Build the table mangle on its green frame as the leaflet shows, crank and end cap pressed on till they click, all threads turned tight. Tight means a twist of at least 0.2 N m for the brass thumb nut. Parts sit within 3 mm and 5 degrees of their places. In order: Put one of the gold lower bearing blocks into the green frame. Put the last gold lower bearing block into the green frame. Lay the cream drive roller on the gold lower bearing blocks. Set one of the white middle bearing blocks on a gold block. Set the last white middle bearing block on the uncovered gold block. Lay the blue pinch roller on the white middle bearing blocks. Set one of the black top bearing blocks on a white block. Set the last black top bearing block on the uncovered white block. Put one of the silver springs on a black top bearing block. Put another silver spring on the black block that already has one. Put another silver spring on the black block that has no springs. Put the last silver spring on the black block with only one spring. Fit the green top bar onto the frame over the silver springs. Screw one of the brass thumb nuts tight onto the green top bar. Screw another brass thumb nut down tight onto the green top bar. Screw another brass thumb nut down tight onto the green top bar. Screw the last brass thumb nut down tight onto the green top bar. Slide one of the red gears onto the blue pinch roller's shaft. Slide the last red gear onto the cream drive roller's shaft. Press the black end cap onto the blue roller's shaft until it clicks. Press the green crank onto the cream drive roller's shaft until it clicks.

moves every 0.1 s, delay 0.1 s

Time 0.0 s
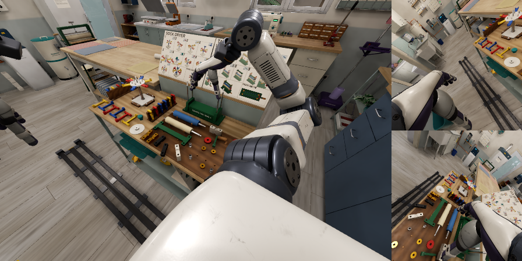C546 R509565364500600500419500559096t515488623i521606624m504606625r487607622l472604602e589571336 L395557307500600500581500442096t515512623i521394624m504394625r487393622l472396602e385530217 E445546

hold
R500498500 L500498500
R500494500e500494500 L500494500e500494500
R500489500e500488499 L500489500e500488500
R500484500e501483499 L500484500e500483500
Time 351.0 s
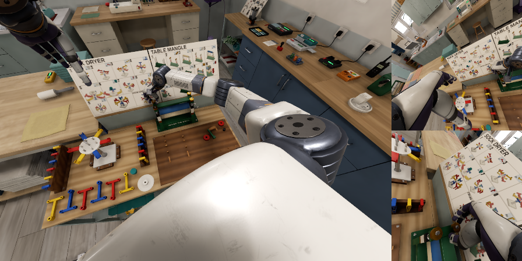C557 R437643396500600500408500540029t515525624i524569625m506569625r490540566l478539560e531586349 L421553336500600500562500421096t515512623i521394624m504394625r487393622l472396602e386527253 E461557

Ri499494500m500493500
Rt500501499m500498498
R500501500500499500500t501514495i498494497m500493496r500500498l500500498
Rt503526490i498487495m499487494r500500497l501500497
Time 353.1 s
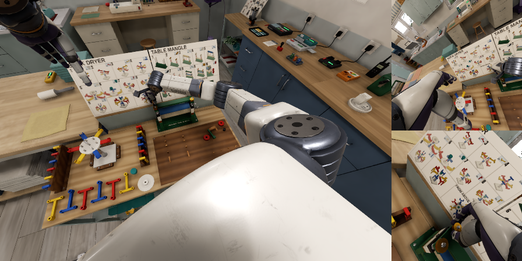C557 R436643395499600500434500575013t511532624i524556625m506564626r490542556l478542551e531588348 L421554336500600500562500421096t515512623i521394624m504394625r487393622l472396602e386527253 E461557

Rt500498500i500503500m500502500
Rt500496500i500504500m500504500
Rt501495500i500508500m500506499r500499502l500499501
Rt502495500i500509500m500504499r500499504l500499503
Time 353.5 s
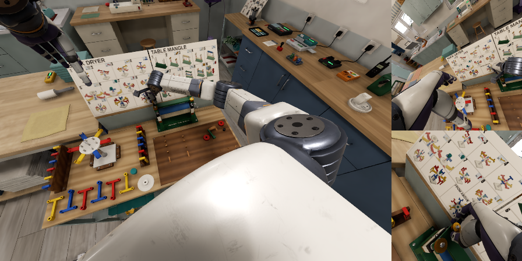C557 R436643396500600500435500576020t512529624i525560625m506566626r490541557l478542551e530587348 L421554336500600500562500421096t515512623i521394624m504394625r487393622l472396602e386527253 E461557

Rt503497500i499509500m500500499r500499504l500499503
Rt503499500i499504500r500500506l501498506
R500492499i499500500m500498500l500499504
R500480500l500500503
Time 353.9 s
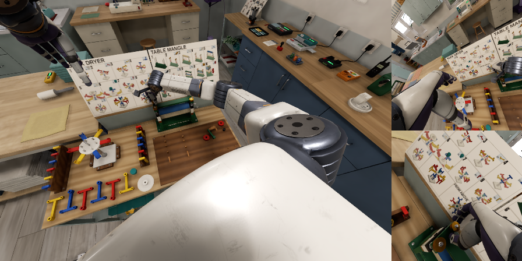C557 R437643396500600500435500576030t514525624i524570625m506569625r490540563l478540556e530587348 L421554335500600500562500421096t515512623i521394624m504394625r487393622l472396602e386527252 E461557

R508470505500498500500r500500502l500500502
R521466511500496500500
R534476504500495500500e536487508
R541492488500494500500r500500501l501500501e547493503
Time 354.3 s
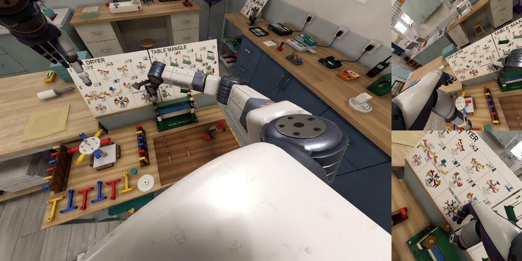C557 R441632398500600500433500574029t515525624i523568625m506568625r490540565l478539558e535583350 L421554336500600500562500421096t515512623i521394624m504394625r487393622l472396602e386527253 E461557

R544505476499493500500
R543510470499494500500
R542512468499494500500
R540513468500494500500
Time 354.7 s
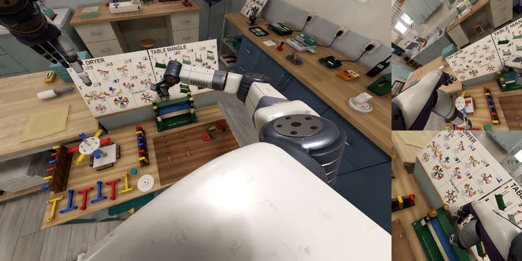C557 R460632388500600500426500567029t515525624i523568625m506568625r490540566l479539559e561581348 L421554335500600500561500421096t515512623i521394624m504394625r487393622l472396602e385527252 E461557

R541513468500494500500
R541512468499494500500
R542512468499494500500
R542512468499494499500
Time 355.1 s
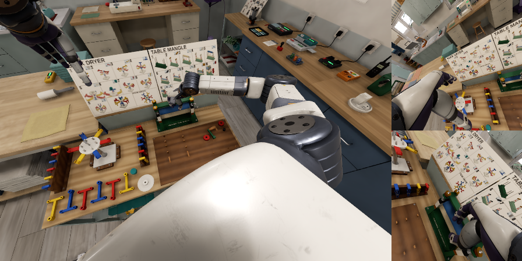C557 R477637375499600501420499561029t515525624i523568625m506568625r490540566l479539559e580577342 L421554335500600500562500421096t515512623i521394624m504394625r487393622l472396602e386527252 E461557

R541512468499494499500
R541512468499493500500
R540512469499494500500
R540511470500494500500
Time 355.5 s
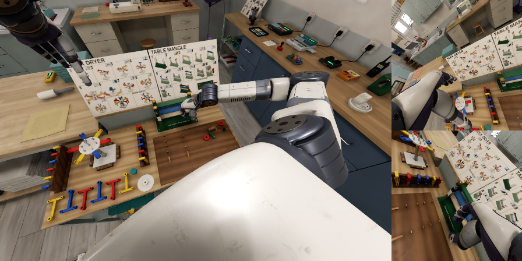C557 R493641362500600500416500554029t515525624i523568625m506568625r490540566l479539559e592570336 L421554335500600500562500421096t515512623i521394624m504394625r487393622l472396602e386527252 E461557

R535510473499495500500
R526507480499496500500
R515504488
R506502496
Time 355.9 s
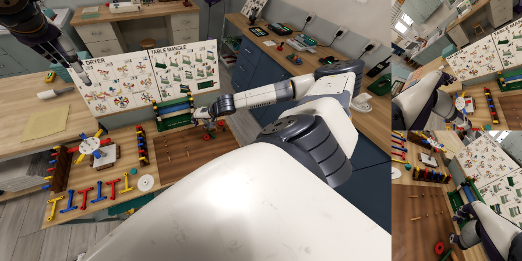C557 R508645351500600500412500547029t515525624i523568625m506568625r490540566l479539559e602558330 L421553336500600500562500421096t515512623i521394624m504394625r487393622l472396602e385527253 E461557

hold
R500501500
hold
hold
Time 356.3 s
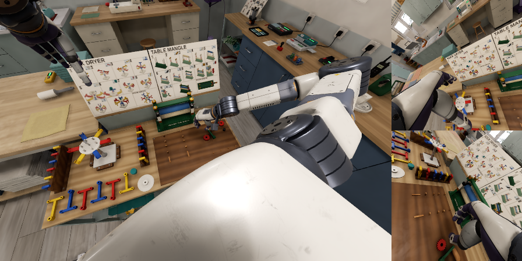C557 R509646350500600500412500547029t515525624i523568625m506568625r490540566l479539559e602558329 L421554335500600500562500421096t515512623i521394624m504394625r487393622l472396602e386527252 E461557

B499496504
B495486513
B489472526
B484460537
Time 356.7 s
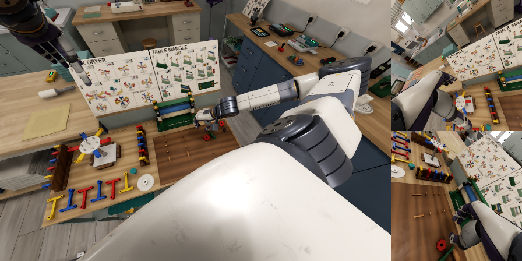C557 R509646350500600500412500547029t515525624i523568625m506568625r490540566l479539559e605558331 L421554336501600500562500421096t515512623i521394624m504394625r487393622l472396602e389527252 E461557

B480451545
B476447549
B474448550
B475453547
